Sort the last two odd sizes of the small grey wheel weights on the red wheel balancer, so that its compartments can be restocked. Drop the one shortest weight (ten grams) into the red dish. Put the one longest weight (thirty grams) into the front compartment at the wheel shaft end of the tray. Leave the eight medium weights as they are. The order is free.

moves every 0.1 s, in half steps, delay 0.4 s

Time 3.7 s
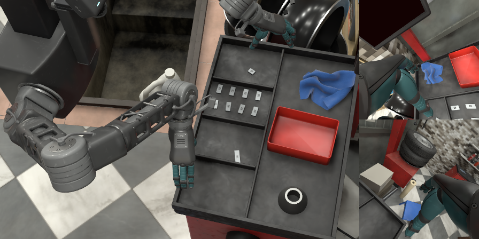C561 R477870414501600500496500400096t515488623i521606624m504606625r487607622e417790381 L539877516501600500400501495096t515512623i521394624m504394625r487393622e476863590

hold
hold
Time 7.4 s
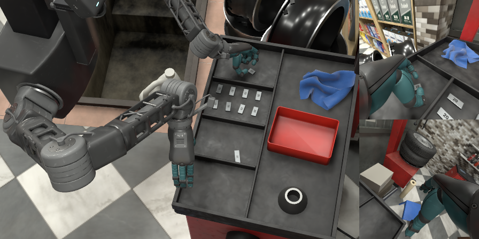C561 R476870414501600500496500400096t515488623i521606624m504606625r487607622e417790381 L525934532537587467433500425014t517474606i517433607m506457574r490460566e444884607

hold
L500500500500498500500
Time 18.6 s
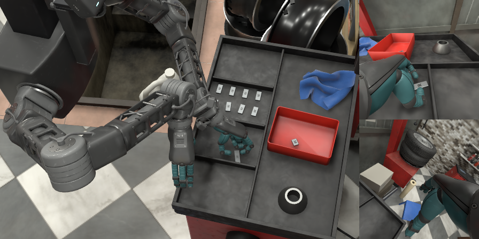C561 R476870414501600500496500400096t515488623i521606624m504606625r487607622e417790381 L510937453502587450400500496015t517474607i517432607m507456574r490460566e459899564

L504510499
L504512499
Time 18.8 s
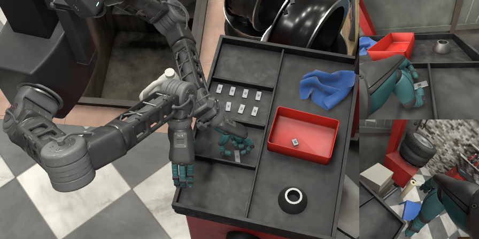C561 R476870414501600500496500400096t515488623i521606624m504606625r487607622e417790381 L510938453502587450400500496015t517474607i517432607m507456574r490460566e459899564

L504512499
L504512499
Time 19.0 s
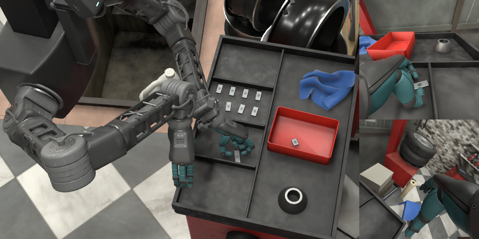C561 R476870414501600500496500400096t515488623i521606624m504606625r487607622e417790381 L511940453502587450400500495015t517474607i517432607m507456574r490460566e459899563

L504512499
L504512499e504496499
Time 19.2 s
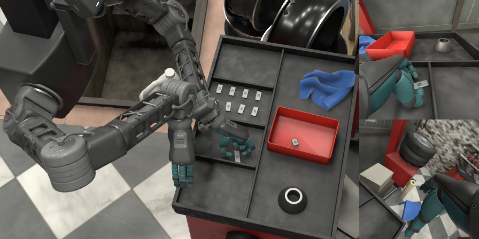C561 R476870414501600500496500400096t515488623i521606624m504606625r487607622e417790381 L511941453502587450400500495015t517474607i517432607m507456574r490460566e459900563

L498500501
Li500499501
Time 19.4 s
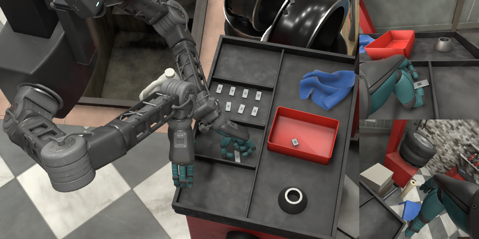C561 R476870414501600500496500400096t515488623i521606624m504606625r487607622e417790381 L512942453502587450400500495015t517474607i517432607m507456574r490460566e459900563

hold
hold
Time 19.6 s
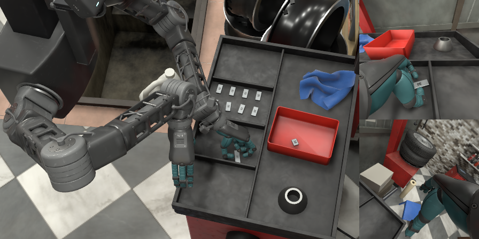C561 R476870414501600500496500400096t515488623i521606624m504606625r487607622e417790381 L512943452503586450400500495015t518474606i517432607m507456574r490460566e459900562

L500500500
hold
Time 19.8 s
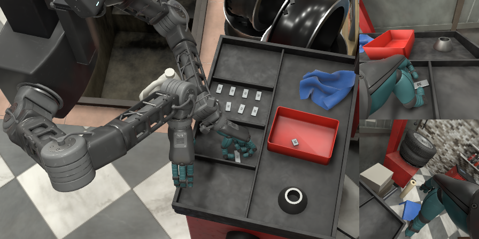C561 R476870414501600500496500400096t515488623i521606624m504606625r487607622e417790381 L512943452503587450400500495014t518474606i517433607m507456574r490460566e459899562

Lt500495500i500505500
hold
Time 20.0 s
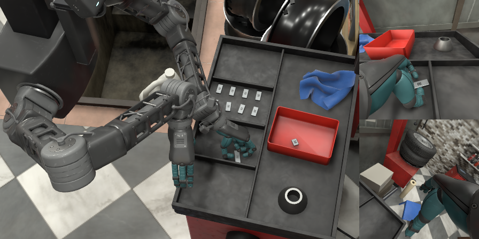C561 R476870414501600500496500400096t515488623i521606624m504606625r487607622e417790381 L512942452502587450400500495015t517474606i517432608m507456574r490460566e459899563

L500502500i500505500
Li501505500
L499502498t500499500i501505500
Lt500501500i500501500
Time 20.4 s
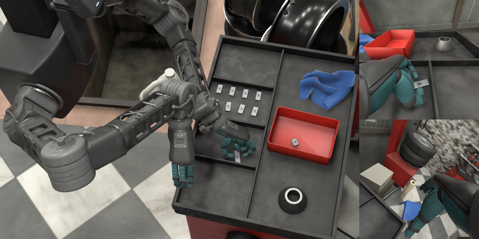C561 R476870414501600500496500400096t515488623i521606624m504606625r487607622e417790381 L512942452503587450400500495011t517471606i517435608m507456574r490460566e459899563

Lt500500499i500501499r500500499
Lt500497498i500503498m500500497r500500497
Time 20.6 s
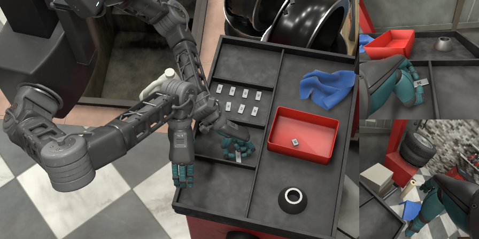C561 R476870414501600500496500400096t515488623i521606624m504606625r487607622e417790381 L512942452503587450400500495007t518469606i518437608m507456574r490460566e459899563

L500504500t500495497i501505497
Lt500496498m500500497r500500497
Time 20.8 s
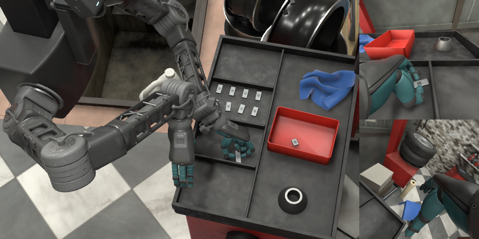C561 R476870414501600500496500400096t515488623i521606624m504606625r487607622e417790381 L512942452503587450400500495006t518469606i518439608m507456574r490460566e459899563

L500502500t500494498i501507498m500500497r500500497
Lt500495498m500500497
Lm500500497r500500497
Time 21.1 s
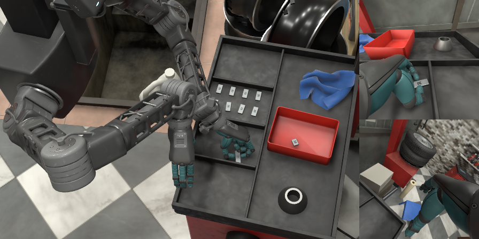C561 R476870414501600500496500400096t515488623i521606624m504606625r487607622e417790381 L512943452503587450400500495006t518469606i518439607m507456573r490460565e459899562

Li501507497m500500497
Lm500500497r500499497
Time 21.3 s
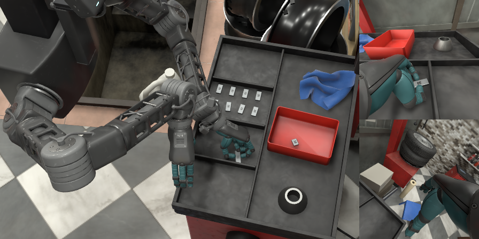C561 R476870414501600500496500400096t515488623i521606624m504606625r487607622e417790381 L512943452503587450400500495006t518468606i518439607m507456571r490460563e459899562

hold
Lm500499497r500499498
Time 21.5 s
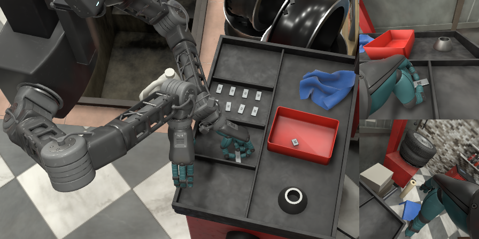C561 R476870414501600500496500400096t515488623i521606624m504606625r487607622e417790381 L512942452503587450400500495005t518468606i518439608m507456569r490460561e459899562

L500502500
L500492500
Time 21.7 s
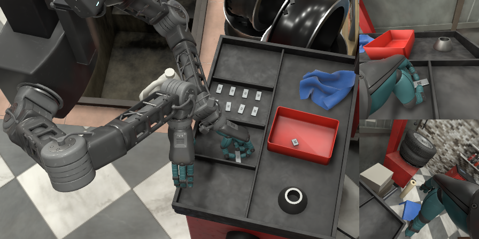C561 R476870414501600500496500400096t515488623i521606624m504606625r487607622e417790381 L512942452503587450400500495005t518468606i518439608m507456567r490460559e459899562

L499480498r500498499
L498458497497500500500t500496498i501506497
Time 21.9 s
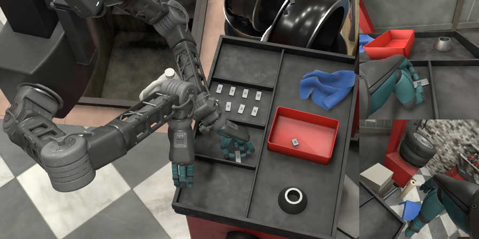C561 R476870414501600500496500400096t515488623i521606624m504606625r487607622e417790381 L512942452503587450400500495005t518468606i518439608m507456565r490459557e459899562

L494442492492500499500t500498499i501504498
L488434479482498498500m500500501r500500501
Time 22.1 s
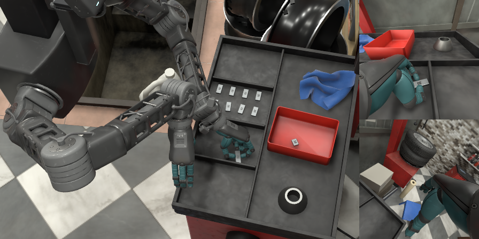C561 R476870414501600500496500400096t515488623i521606624m504606625r487607622e417790381 L512942452503587450400500495006t518468606i518439608m507455563r490459557e459899562

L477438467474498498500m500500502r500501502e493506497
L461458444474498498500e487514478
